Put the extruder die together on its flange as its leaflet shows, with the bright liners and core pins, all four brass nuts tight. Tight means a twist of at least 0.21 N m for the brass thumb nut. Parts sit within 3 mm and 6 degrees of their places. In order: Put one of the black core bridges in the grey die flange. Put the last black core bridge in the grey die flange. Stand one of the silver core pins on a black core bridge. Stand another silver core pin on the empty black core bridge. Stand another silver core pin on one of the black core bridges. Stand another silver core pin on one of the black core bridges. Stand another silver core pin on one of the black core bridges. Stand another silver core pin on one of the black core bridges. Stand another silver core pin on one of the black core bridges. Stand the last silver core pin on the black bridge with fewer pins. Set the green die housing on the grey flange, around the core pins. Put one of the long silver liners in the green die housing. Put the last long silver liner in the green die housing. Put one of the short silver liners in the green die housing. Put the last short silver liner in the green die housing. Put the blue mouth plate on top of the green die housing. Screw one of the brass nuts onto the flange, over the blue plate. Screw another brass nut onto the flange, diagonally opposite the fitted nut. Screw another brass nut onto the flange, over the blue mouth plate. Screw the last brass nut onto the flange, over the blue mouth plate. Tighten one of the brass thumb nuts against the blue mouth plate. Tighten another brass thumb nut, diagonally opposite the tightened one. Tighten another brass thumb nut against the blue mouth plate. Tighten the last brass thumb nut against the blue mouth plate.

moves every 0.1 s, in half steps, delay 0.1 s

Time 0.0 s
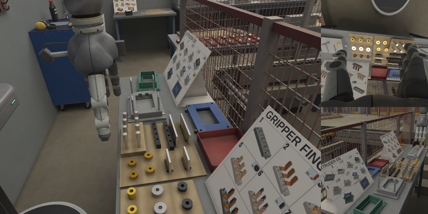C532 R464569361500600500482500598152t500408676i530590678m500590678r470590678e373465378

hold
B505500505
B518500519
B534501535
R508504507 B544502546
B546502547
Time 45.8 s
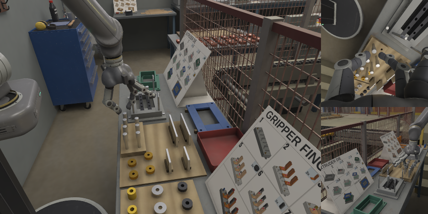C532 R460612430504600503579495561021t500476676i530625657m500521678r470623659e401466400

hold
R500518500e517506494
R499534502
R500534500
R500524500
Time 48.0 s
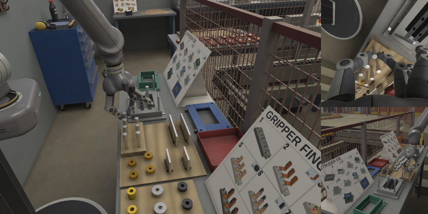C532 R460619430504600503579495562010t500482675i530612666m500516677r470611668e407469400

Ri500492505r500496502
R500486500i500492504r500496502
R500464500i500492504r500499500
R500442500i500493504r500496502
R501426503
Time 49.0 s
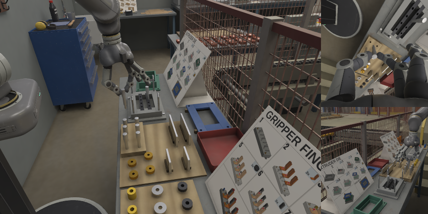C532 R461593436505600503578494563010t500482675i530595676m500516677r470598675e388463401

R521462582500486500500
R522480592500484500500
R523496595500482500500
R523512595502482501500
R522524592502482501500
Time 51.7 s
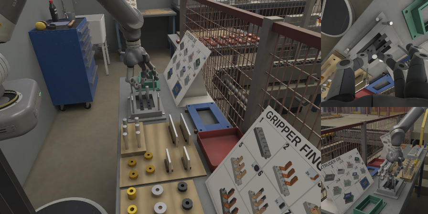C532 R471612480503600504560495580010t500482675i530594676m500516677r470595676e423480416

R500516500
R500516500
R500510500
hold
hold
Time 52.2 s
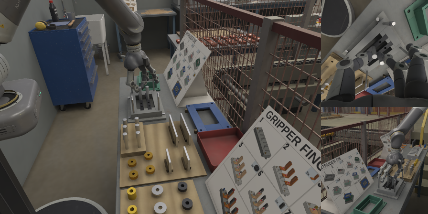C532 R471616480503600504560495580010t500482675i530594676m500516677r470595676e425482418

hold
Rt500505498m500491497
Rt500501500m500499500
Rt500498500m500501500
Rt500497500m500502500
Rm500502500
hold
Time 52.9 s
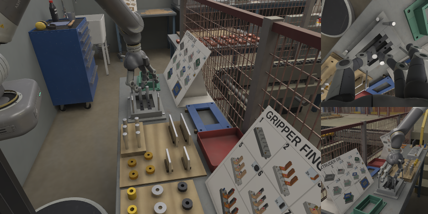C532 R471616480503600504560495580015t500480675i530594676m500518678r470595676e425482418

hold
Rt500499500i500510495m500501500r500510495
Ri500519490m500502500r500517491
Rt500498501i500523486r500519489
Ri500515490r500515490
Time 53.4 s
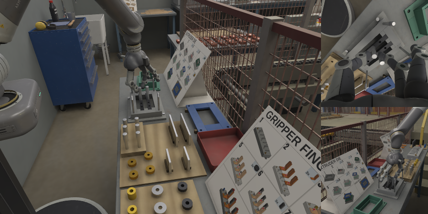C532 R471616480503600504560495580019t500478675i530609670m500520678r470608670e425482418

Ri500509493m500501500r500510492
Rt500499500i500507494r500508493
R500484500i500505495r500507494
R501458498
R500440484i500504496
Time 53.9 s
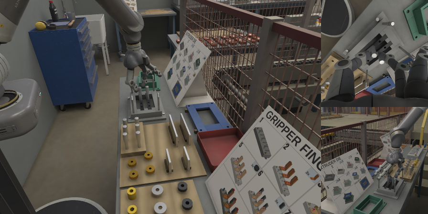C532 R471613480503600504560495580021t500476676i530621660m500521678r470624658e424481417

R500440459i500503497
R502458430i500503497
R502482405
R503502392i500503497
R504512390i500507494
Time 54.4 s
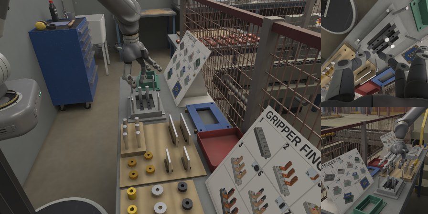C532 R472602463504600505559494580022t500476676i530618663m500521678r470625657e414473408

R504516390499502502500i500507494
R504518390i500507493
R501518391i500503497
R502516394e487494461
R501520411e496500466
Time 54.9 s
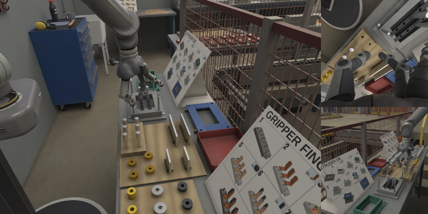C532 R472607433503600505560494580022t500476676i530625657m500521678r470625657e408469397

R503528437e508504477
R500524466e513506489
R501512487
hold
hold
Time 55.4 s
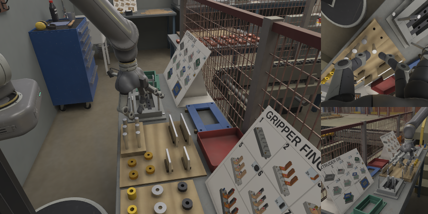C532 R473612421503600505560495580022t500476676i530625656m500521678r470625657e409470391

hold
hold
R499516502
R499530502
R500534500
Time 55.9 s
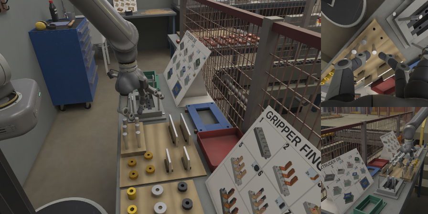C532 R472614421503600504560495580022t500476676i530625656m500521678r470625657e410471391

R500524500499500497500
R499512502
R500502500
hold
hold
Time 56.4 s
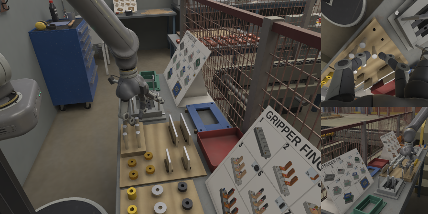C532 R473619421504600504560495580022t500476676i530625656m500521678r470625657e414473392

R500500500t500504500m500496500
Rt500505500m500495500
Rt500505500m500495500
Rt500505500m500495500
Rt500502500m500499500
Rt500504498i500498502m500493497r500499501
Rt500508496i500493506m500486494r500495504
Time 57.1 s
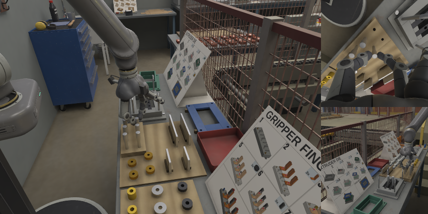C532 R473619421504600504560495580013t500481676i530625656m500517679r470625657e414473391

Rt500512495i500493506m500480491r500491507
Ri500492506m500482492r500492506
Ri500492506m500482492r500492506
Ri500492506r500492505
Ri500492505r500492505
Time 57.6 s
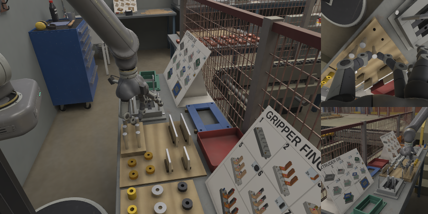C532 R473619421504600504560495580010t500482675i530615664m500515677r470615665e414473392

Ri500492505r500492505
R500496500i500492505r500492505
R500476500i500492505r500492505
R501454503i500492505r500491504
R499446513
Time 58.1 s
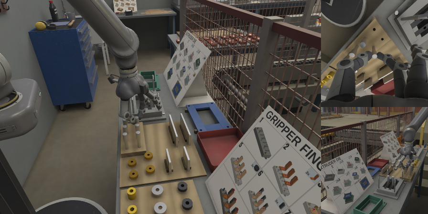C532 R473617421504600504560495580010t500482675i530603672m500515677r470602673e412472392

R499450531500502500500i500497501r500495502
R498458561499506502500
R497466585501506503500
R497470597502506501500i500497501
R497470597500508500500
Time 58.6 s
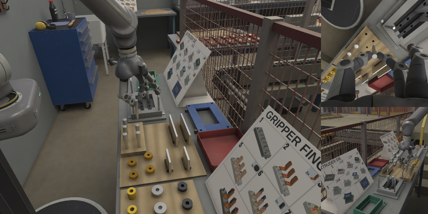C532 R472604434504600504563495578010t500482675i530597675m500515677r470595676e405468396

R497470597500508500500
R498470599500506500500
R498468599502506501500
R496468598502508501500
R497470597500508500500
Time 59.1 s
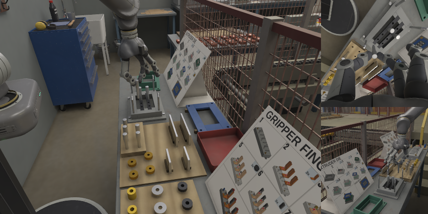C532 R472596461504600503568495573010t500482675i530595676m500515677r470595676e408470405

R495476596501506498500e526516532
R497504585503506499500
R498536570502506501500
R501564544
R499574522
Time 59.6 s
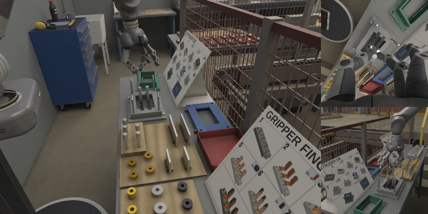C532 R471595485504600503573495568010t500482675i530595676m500515677r470595676e416475415

R499564506
R500548500
R498526499
R499508497501500498500
hold
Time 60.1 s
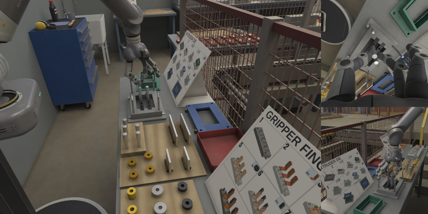C532 R471610488503600503573495568010t500482675i530594676m500515677r470595676e423481421

hold
R500498500
hold
hold
hold
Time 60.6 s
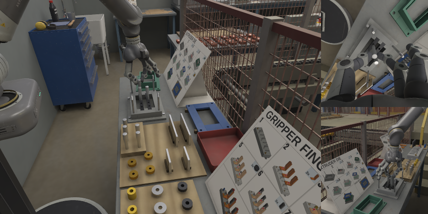C532 R471610488504600504573495568010t500482675i530594676m500515677r470595676e423481420

R499502502
R495504504
R496506503
R498506499
R501506498
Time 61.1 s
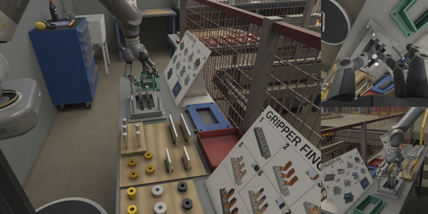C532 R470611488504600503573495568010t500482675i530594676m500515677r470595676e423481421

R501506498
R500510500
R500514500
R500518500
R500516500501500498500
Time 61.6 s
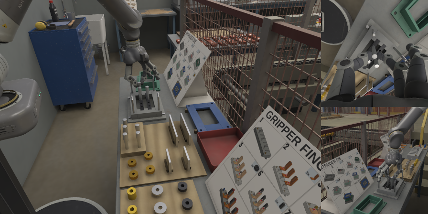C532 R470614488504600503573495568010t500482675i530594676m500515677r470595676e424482422

R500510500
R498502499
hold
hold
Rt500509497m500486495
Rt500503499m500495499
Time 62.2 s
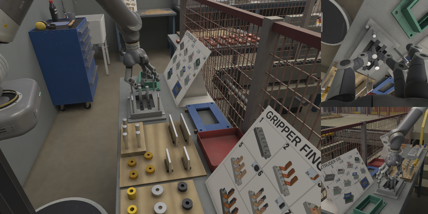C532 R470616488505600504573494568010t500482675i530594676m500515677r470595676e425483422

Rt500499500m500501500
Rt500498500m500502500
Rt500497500m500503500
Rt500497500
hold
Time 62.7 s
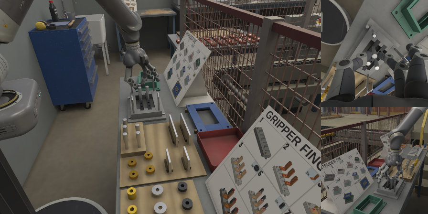C532 R470616488505600504573494568016t500479676i530594676m500519678r470595676e425483422

Ri500510495m500502500r500510495
Rt500499500i500517491r500517491
Rt500499500i500517490r500517490
Rt500499500i500516489r500516489
Rt500499500i500514489m500501500r500513490
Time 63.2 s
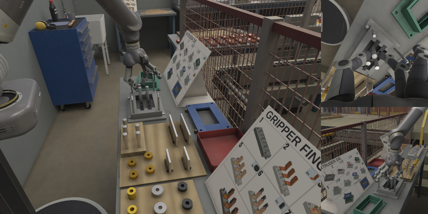C532 R470616488505600504573494568020t500477676i530611667m500521678r470611667e425483422

hold
Ri500507495r500506495
Rr500504497
R500496500
R500476500
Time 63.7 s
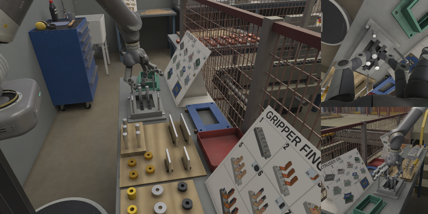C532 R470616488505600504573494568021t500477676i530625657m500522678r470624657e425483422

R499456497500502500500
R498456483500508500500
R496470466499514502500
R494484449499524502500
R493492434500532500500
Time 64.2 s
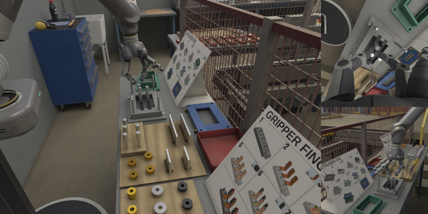C532 R470607483505600503578494562022t500477676i530625657m500522678r470625657e420478419

R490498426500536500500
R491500424499536502500
R491500424499536502500
R491498424500534500500
R490498423500536500500
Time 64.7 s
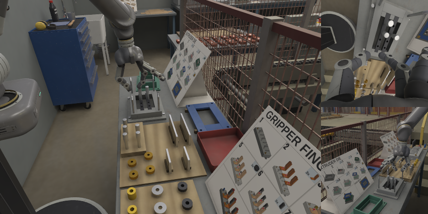C532 R467606463506600502595494532022t500477676i530625657m500522678r470625657e411471412

R490498423499536502500
R490500426499534502500
R490500426499536502500
R490498423499536502500
R491498424500536500500
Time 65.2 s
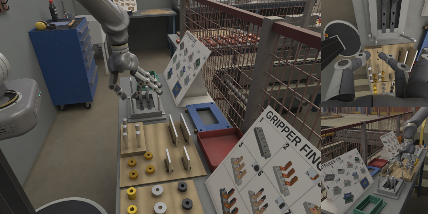C532 R464606442505600500600495498022t500477676i530625657m500522678r470625657e402467406

R491500429500536500500
R493504434497534501500
R494508444497530501500
R496512454500526500500
R494524465500516500500
